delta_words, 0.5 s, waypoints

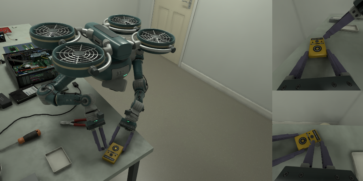R -75 769 588, 36 77 -53, -83 0 -56, 19. L -6 803 627, -37 45 -81, -91 -1 42, 63. Camera 818, 6 59 81, 99 -10 0

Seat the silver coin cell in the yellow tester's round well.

R right 59 down 7 away 20 ccw 4 close 3 L right 0 tipaway 0 close 10
